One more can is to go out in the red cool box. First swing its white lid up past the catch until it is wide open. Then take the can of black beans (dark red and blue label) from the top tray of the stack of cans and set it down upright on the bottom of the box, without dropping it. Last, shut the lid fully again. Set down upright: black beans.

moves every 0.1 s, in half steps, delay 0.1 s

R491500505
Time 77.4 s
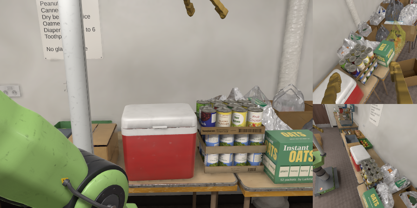C516 R539487431552557563571513430096e416471279

R486512512496498500500
R481526524494496501500
R473544535492492502500
R467560548488490502500
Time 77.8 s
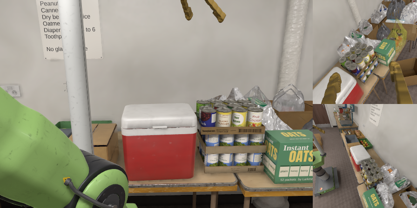C516 R538491434550559563572511432096e418470278

R461570555486488503500
R459576559486484503500
R459578559486482503500
R461578558484484504500
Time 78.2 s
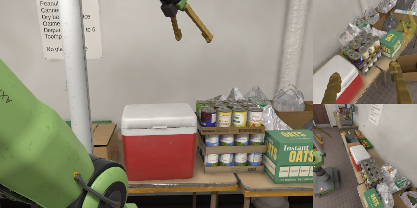C516 R531507445543566562579506439096e429465280

R462578557484484504500
R462578557486482503500
R462578557486480503500
R464578556484482504500
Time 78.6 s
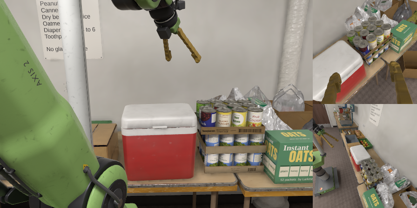C516 R524525458535572559586501449096e440458289

R463578554485482506500
R465580553487480505500
R466580555486480503500
R468580554486480503500
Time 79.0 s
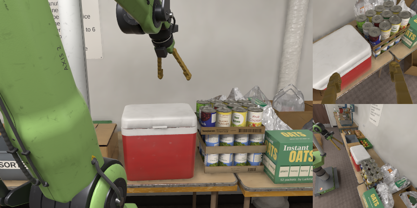C516 R517543470525579556592498462096e449450305

R468580554487480505500
R469582553488480504500
R471582552488480504500
R473582551486478503500
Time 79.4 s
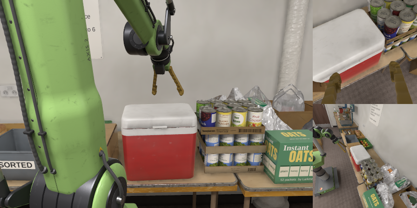C516 R511561482515584552597497476096e457446326

R475582550486478503500
R478584548488478504500
R481582544488480504500
R483578541490480503500
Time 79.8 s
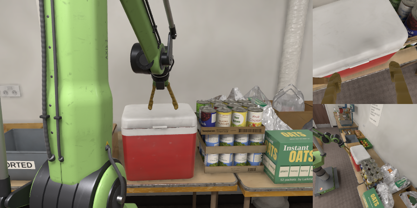C516 R507580493505589546600498492096e465445351

R487568534490482503500
R491552525492488502500
R495532516496492502500
R496512505498496501500
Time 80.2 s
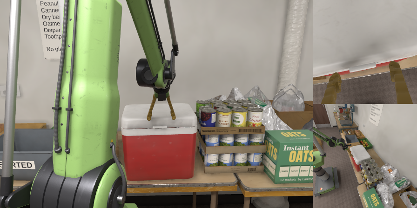C516 R505594500499591541600499504096e471449371

hold
hold
hold
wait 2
R496496500
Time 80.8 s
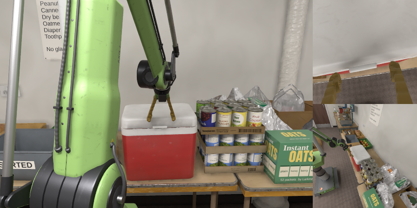C516 R505594500498591541600500505096e471449373

R494496501
hold
hold
hold
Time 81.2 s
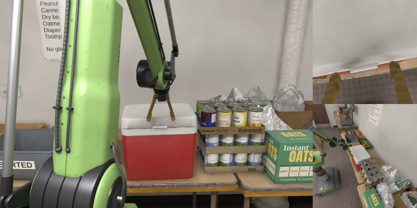C516 R504594500498591541600500505096e471449372

R496514497500502500494
R495530496
R494534501
R493534508
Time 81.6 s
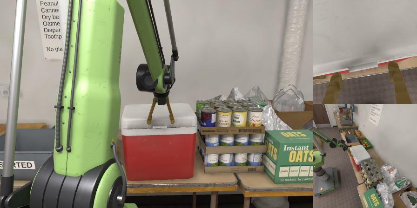C516 R504599500499591541600500504090e472450376

R496532514
R496524514
R495512507
hold
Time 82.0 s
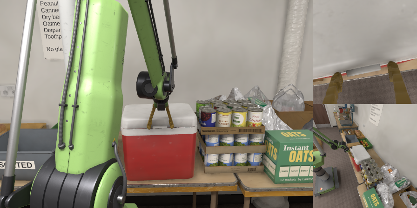C516 R504604502499591541600500504090e474452382

R498500501
R498500501500500500460
R498498501500500500460
R497498499500500500460
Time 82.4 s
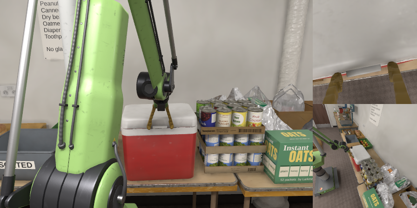C516 R504605502498591541600500504090e474453382

R497500499500500500460
hold
hold
R499500503
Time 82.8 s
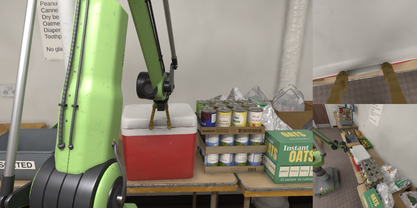C516 R503605502498591541600500504070e474453382

hold
hold
hold
R499480503497502499500
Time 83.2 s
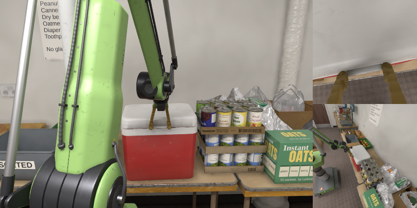C516 R503605502498591541600500504069e474453382

R498458505495502498500
R499436510495502498500
R498420517493502499500
R497408524493502499500
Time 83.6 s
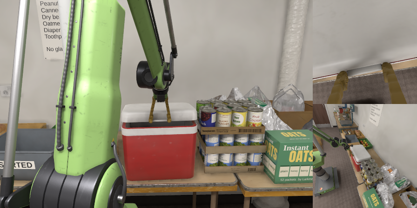C516 R503594503499593536600500504069e472451377

R497404533491500500500
R496406543493500499500
R495410550495500498500
R495414557496500500500
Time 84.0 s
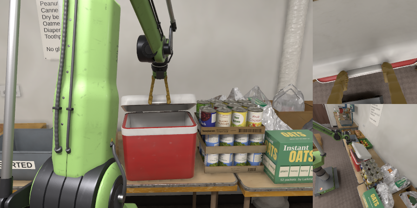C516 R503574510499596528600500504069e470449372

R496418564
R495426571
R496432577
R495438584504500500500
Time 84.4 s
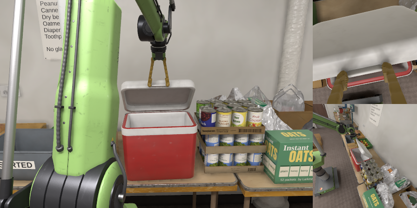C516 R502556524499597526600500504069e470450377

R496444589507500501500
R496454593509500500500
R496460598509500500500
R496470602509500500500
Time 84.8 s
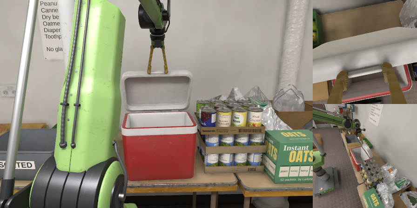C516 R501544543499596528600500504069e471455388

R497478604509500500500
R497486604
R498494606506500499500
R498504601506500499500
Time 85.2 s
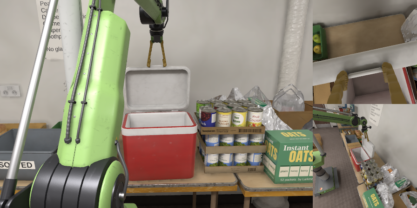C516 R500539566499595532600500504069e473463405

R498508594
R500512575
R499512553
R501508527
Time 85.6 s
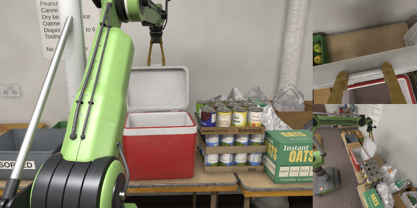C516 R500541584499594533600500504069e474476422

hold
hold
hold
R503500501500500500527
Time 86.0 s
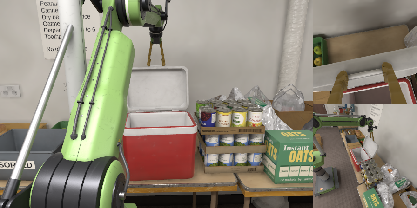C516 R500541586499594534600500504069e474479425

hold
R502498499
R499496498
R497494499
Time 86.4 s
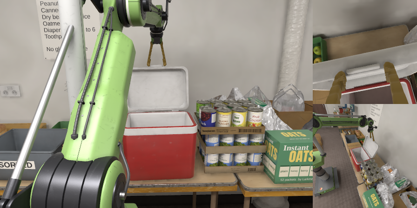C516 R500541586499594534600500504080e474479425

R496492497
R498480492
R500466484500502500500
R513466466500508500500
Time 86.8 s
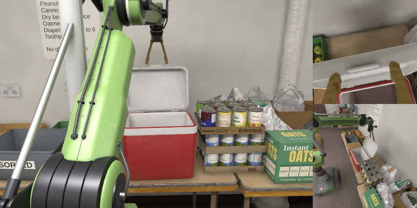C516 R500538585499594534600500504096e474478425

R531476447500514500500
R544502435500518500500
R554530432500522500500
R557542433499524498500
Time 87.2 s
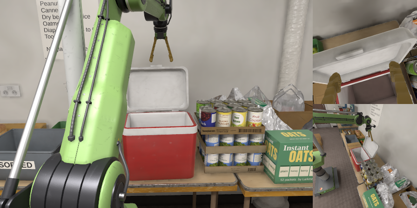C516 R508536573502594534600500492096e475470415

R557542433499524498500
R557544433497526499500
R555544434497526499500
R557542433497524499500
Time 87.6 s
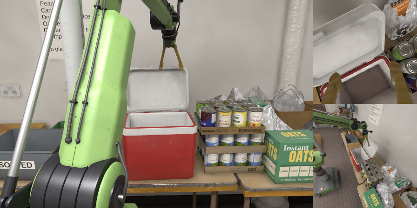C516 R522546558509594533596500474096e477463403

R557542433497524499500
R559544432497526499500
R555542434497524499500
R555542434497524499500
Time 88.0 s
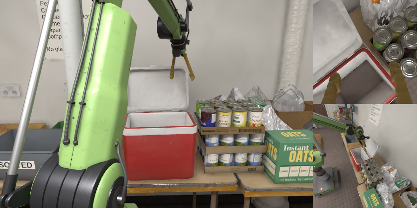C516 R535556543515594531590500456096e478458395

R557544433497524499500
R557546433497526499500
R555548438500526500500
R551556452499524498500
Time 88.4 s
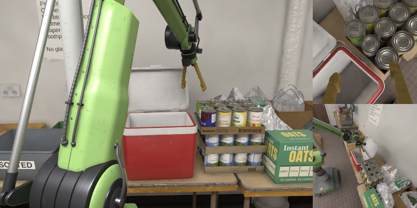C516 R548566528520594527580500440096e481456389

R545560465497520499500
R528554485497514499500
R516542496497510499500
R505522502
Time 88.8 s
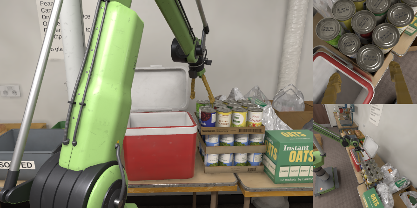C516 R556579522524594524571500430096e484458391

R501506502
hold
hold
R507514501500502500500
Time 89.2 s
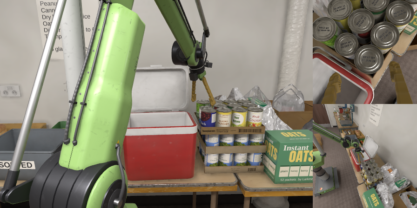C516 R557581522524594523570500429096e485459393

R518530499
R524540503
R522544504
R517544507
